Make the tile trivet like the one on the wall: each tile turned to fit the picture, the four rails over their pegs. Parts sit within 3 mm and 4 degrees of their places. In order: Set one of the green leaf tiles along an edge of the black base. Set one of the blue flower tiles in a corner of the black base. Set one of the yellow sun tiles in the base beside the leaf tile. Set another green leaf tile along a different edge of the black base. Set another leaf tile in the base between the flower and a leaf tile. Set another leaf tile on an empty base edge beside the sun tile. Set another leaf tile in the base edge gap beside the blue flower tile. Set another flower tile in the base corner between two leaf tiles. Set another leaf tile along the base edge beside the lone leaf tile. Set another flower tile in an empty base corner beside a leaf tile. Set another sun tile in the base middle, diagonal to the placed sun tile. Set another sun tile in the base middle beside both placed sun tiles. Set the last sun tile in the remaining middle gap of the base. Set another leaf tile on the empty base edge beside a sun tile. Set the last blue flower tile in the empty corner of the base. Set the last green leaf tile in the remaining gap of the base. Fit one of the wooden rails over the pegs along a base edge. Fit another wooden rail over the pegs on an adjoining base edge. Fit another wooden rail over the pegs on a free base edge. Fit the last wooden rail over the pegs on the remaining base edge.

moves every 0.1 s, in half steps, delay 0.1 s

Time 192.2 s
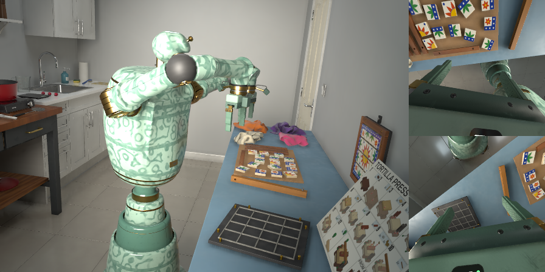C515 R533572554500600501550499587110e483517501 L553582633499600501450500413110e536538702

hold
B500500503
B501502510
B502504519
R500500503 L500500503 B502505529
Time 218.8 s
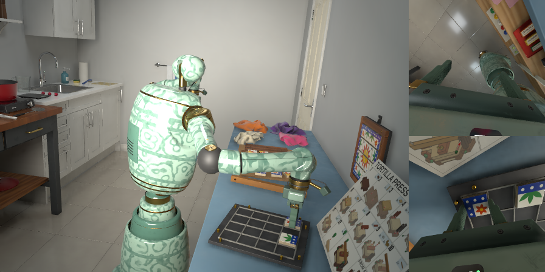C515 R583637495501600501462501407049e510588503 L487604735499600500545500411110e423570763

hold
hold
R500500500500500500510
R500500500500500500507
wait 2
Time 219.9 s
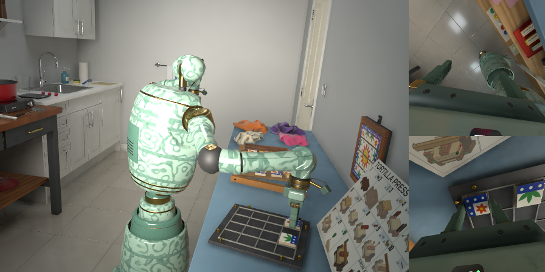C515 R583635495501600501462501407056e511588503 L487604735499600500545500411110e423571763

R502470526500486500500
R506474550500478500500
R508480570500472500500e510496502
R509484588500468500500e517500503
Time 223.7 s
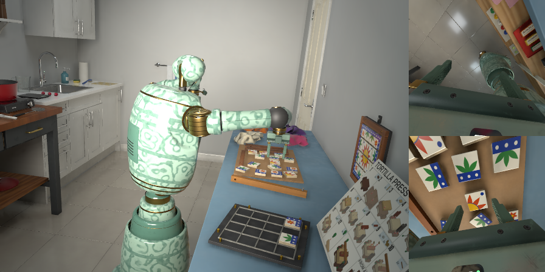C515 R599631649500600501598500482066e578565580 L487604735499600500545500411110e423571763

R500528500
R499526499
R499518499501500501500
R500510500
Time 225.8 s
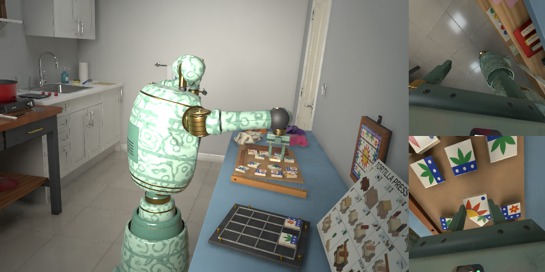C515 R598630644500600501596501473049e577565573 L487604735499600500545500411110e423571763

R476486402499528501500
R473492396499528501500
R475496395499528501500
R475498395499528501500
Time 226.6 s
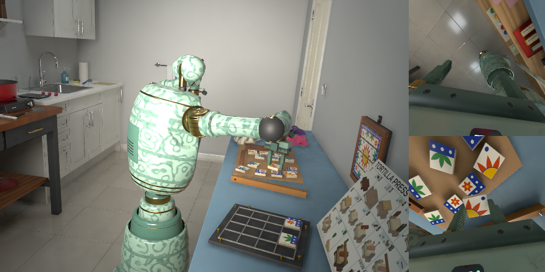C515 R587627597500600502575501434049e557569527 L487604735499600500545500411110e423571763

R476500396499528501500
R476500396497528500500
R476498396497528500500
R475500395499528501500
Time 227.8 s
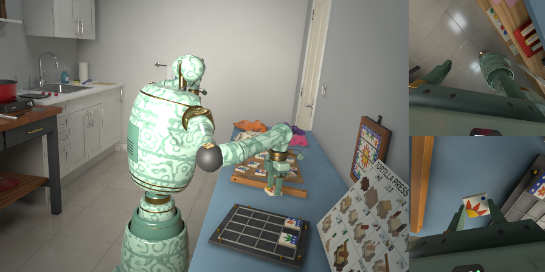C515 R573627532501600501524501403049e507587502 L487604735499600500545500411110e423570763

R476498393499528501500e453502500
R476500393499528501500
R473502393499528501500
R473504393497528500500
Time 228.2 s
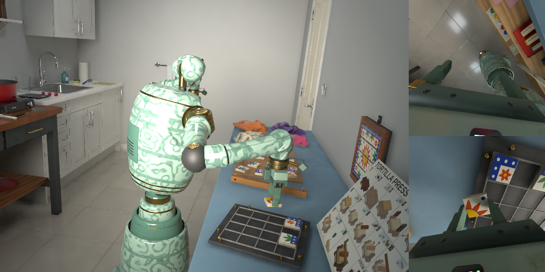C515 R568627509500600502503502400049e496587502 L487604735499600500545500411110e423571763

R475508395497528500500
R477512403497528500500
R481514416499528499500
R485514434500528500500
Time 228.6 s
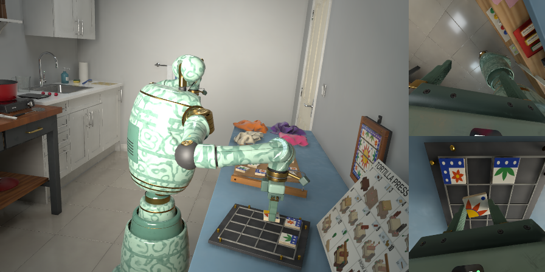C515 R562629485501600501479501402049e492585502 L487604735499600500545500411110e423571763

R489512447499526501500
R493510466497518500500
R495506480497510500500
R498502489500504500500
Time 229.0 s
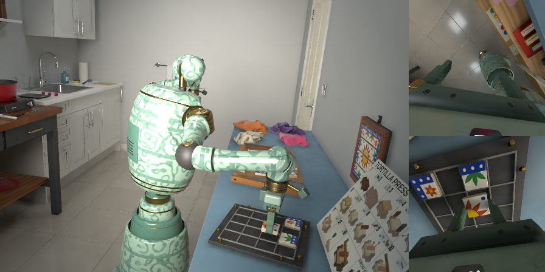C515 R560632476501600501464501407049e492586502 L487604735499600500545500411110e423571763

R499500496500502500500
hold
hold
hold
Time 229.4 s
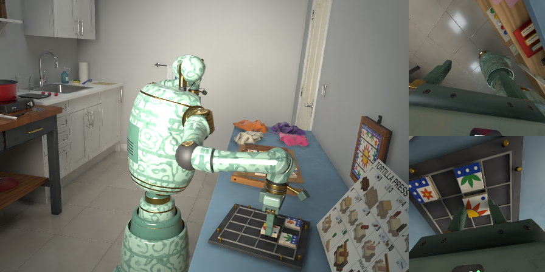C515 R560632475501600500462501408049e492586502 L487604735499600500545500411110e423571763

R500514500
R500526500
R501522499
R500510500
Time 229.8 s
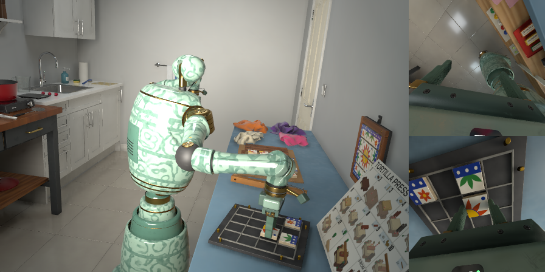C515 R560635475501600500462501408049e492587502 L487604735499600500545500411110e423571763

hold
R500500500
hold
hold
R500500500500500500510
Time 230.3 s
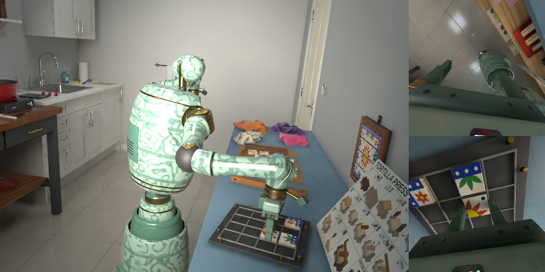C515 R560637475501600500462501408049e492588502 L487604735499600500545500411110e423571763

R500500500500500500507
hold
hold
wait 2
R497486500
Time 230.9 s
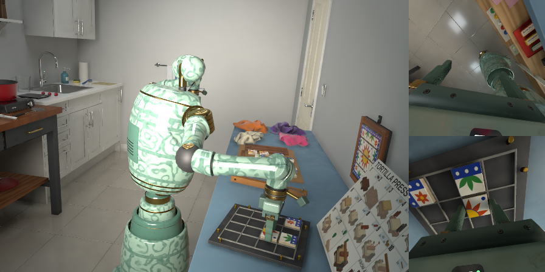C515 R560637475501600501462501408056e493588502 L487604735499600500545500411110e423571763

R499474501500500500510
R502470511500498500500
R506472527500494500500
R511474550500490500500
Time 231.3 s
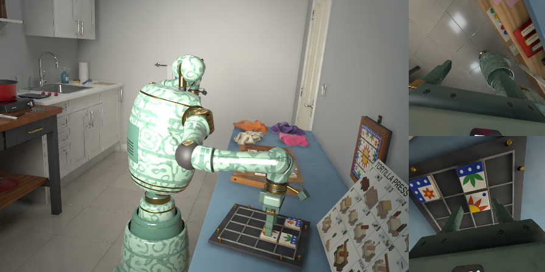C515 R560632477501600500463501407066e492585502 L487604735499600500545500411110e423571763

R515478571500488500500e500502500
R520484588501488499500e506508500
R522488603501486499500e508508500
R522494608501486501500e521508499
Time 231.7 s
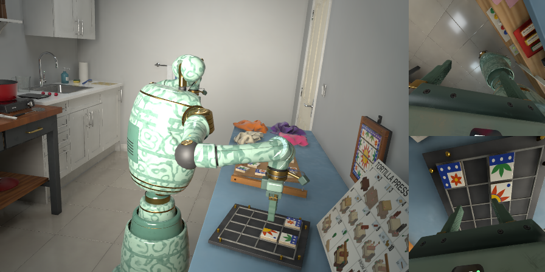C515 R565627496501600500473501404066e492585502 L487604735499600500545500411110e423570763

R525498608501486501500e531508498
R525500608503486500500e538508497 Le501502499
R525498608503486500500e545508498
R525500611503486500500e555506503
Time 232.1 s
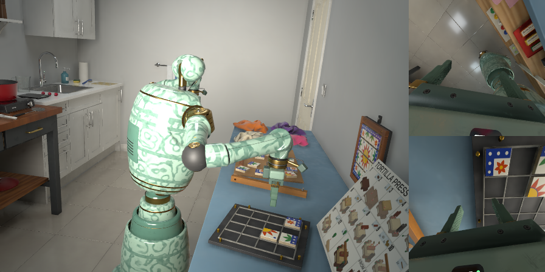C515 R570627520501600500483500401066e500587502 L486604735499600500545500411110e423571763

R525500608501488499500e562502505
R524500607501488499500e566498506
R525498608503486500500e580490512
R527498610501486501500e586484515
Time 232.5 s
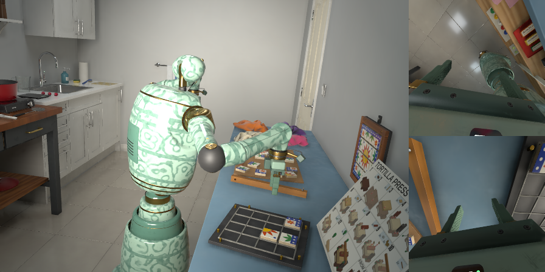C515 R574627541501600500492500400066e511587503 L487604735499600500545500411110e424571763

R525500608500486500500e590476522
R524500607501486499500
R525498608503486500500
R525498608503486500500
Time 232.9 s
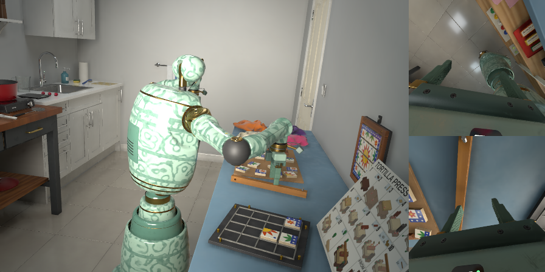C515 R580627567500600500504500400066e536578510 L487604735499600500545500411110e423571763

R525498608503486500500
R525500608503488500500
R525500608501488499500
R525500608501486499500
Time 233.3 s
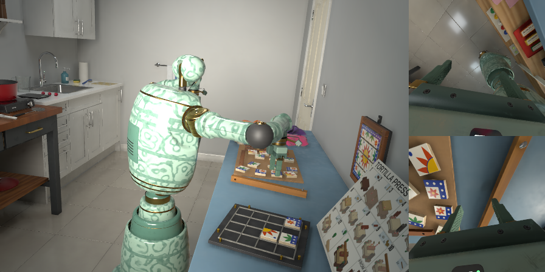C515 R585627588500600500513500401066e551570520 L487604735499600500545500411110e423571763

R527500610503486500500e571466593
R527502610503486500500
R527504607501486499500
R524510595501486499500
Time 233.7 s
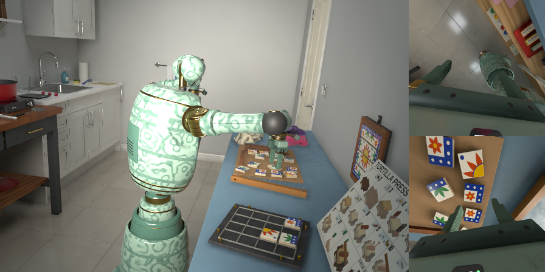C515 R590627612499600500523500403066e567563540 L487604735499600500545500411110e423571763

R520510583503488500500
R516510567501488499500
R514510553501488499500
R509506536501490499500
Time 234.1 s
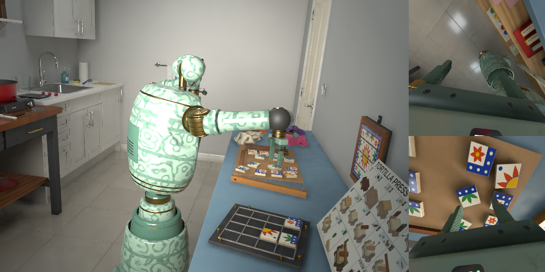C515 R594630630499600500534501406066e575562560 L487604735499600500545500411110e423571763

R506504521501494499500
hold
R501500501
hold
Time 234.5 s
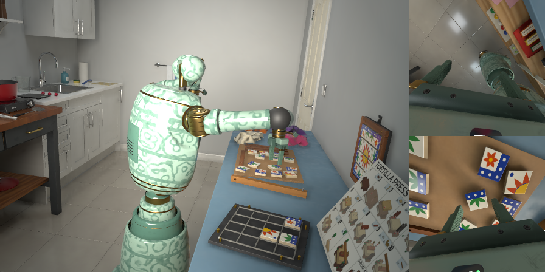C515 R595631632500600501536501407066e576563563 L487604735499600500545500411110e423571763

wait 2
R500512500
R500524500
R499528499
R499526499
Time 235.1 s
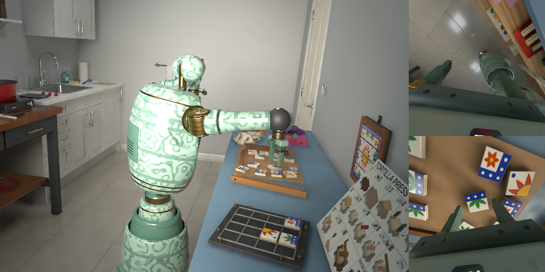C515 R595634632500600501536501407066e576564563 L487604735499600500545500411110e423571763

R499520499
R500510500
hold
R499500501
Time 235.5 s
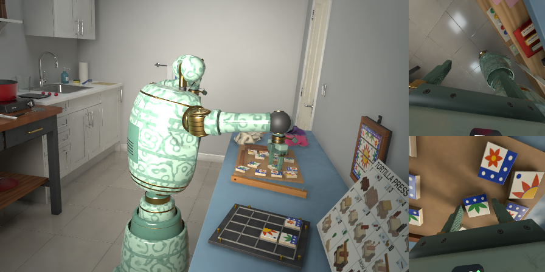C515 R595638632500600501536501407066e576567563 L487604735499600500545500411110e423571763

R497500500500498500477
R499500499
hold
hold
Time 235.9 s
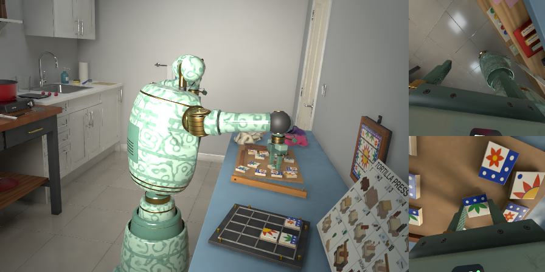C515 R595638632500600501537501407049e576567564 L487604735499600500545500411110e423571763

hold
R500500500500500500490
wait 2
R500486500
R500474497
R496466487500498500500
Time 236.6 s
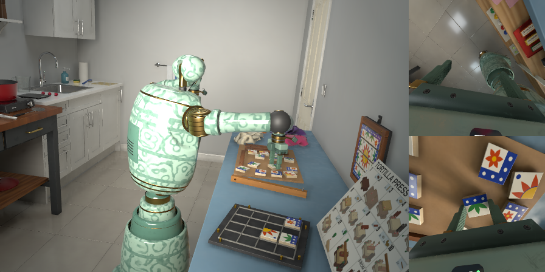C515 R595636632500600501537501407049e576566564 L487604735499600500545500411110e423571763

R489464474500494500500
R483466453500488500500
R478474433499484501500
R474480414499484501500
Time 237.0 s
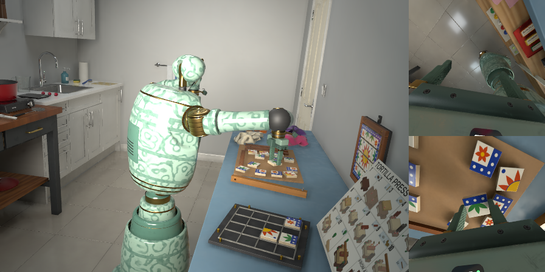C515 R593629625500600501543501410049e574562557 L487604735499600500545500411110e423571763

R470486404500484500500
R468492399500484500500
R466496397499484501500
R468498396497484500500
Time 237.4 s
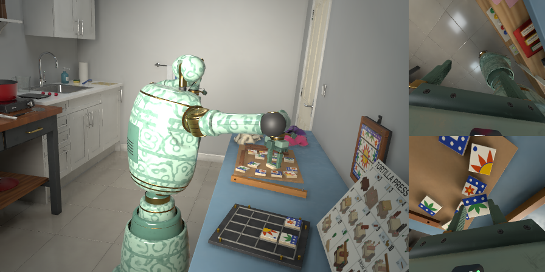C515 R586627604500600501554501416049e565563537 L487604735499600500545500411110e423571763

R469498397497484500500
R469500397499484501500
R469500400499484501500
R468500399497482500500
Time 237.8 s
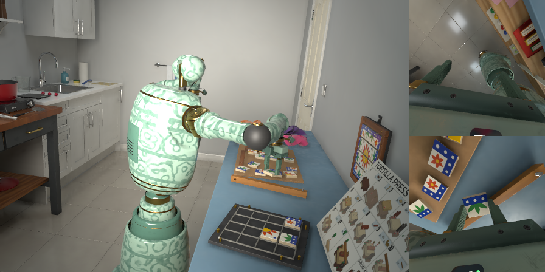C515 R579627579500600501565501424049e544573514 L487604735499600500545500411110e423571763

R468500399497482500500
R468500396499484501500e402566460
R469500394499484501500e399558469
R469500397497484500500
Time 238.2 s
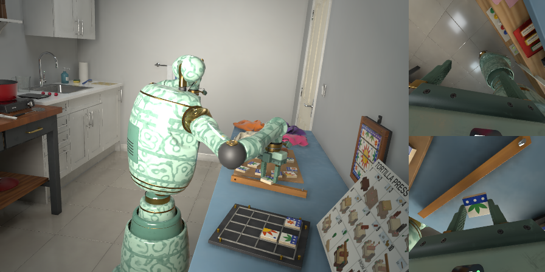C515 R573627559500600501573501432049e527584507 L486604735499600500545500410110e423571763

R468498396497484500500
R468500396497484500500
R469502394497484500500e414500493
R469504394499484501500e422498499
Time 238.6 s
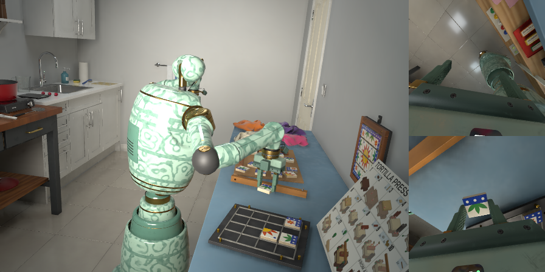C515 R566627534501600501582499443049e501589502 L487604735499600500545500411110e423571763

R469508397499484501500e431492502
R473512407497484500500e439488502
R475514419497484500500e455490504
R481512433497484500500e467490503
